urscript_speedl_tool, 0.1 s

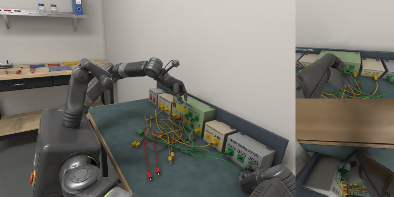R 400 493 577, 18 6 98, -15 99 -3, 1, tips 13 37 124, 16 60 126, 7 45 62, -10 43 56, -22 42 51. L 184 329 865, 42 85 -30, -59 0 -81, 14, tips 15 -26 125, 15 -67 125, 6 -43 74, -10 -40 66, -21 -39 60. Base. Camera 531, 1 35 94, 100 -2 0

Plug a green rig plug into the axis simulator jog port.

speedl(in_tool([0.000, 0.000, 0.000, 0.00, 0.00, 0.00]), a=5) # right
rq_move(254) # right
set_thumb([0.009, 0.011, -0.001]) # right
set_index([0.000, 0.000, 0.000]) # right
set_middle([0.000, 0.000, 0.000]) # right
set_ring([0.000, 0.000, 0.000]) # right
set_little([0.000, 0.000, 0.000]) # right
speedl(in_tool([0.000, 0.000, 0.000, 0.00, 0.00, 0.00]), a=5) # left
rq_move(218) # left
set_thumb([0.000, 0.000, 0.000]) # left
set_index([0.000, 0.000, 0.000]) # left
set_middle([0.000, 0.000, 0.000]) # left
set_ring([0.000, 0.000, 0.000]) # left
set_little([0.000, 0.000, 0.000]) # left
set_base([0.000, 0.000, 0.00])
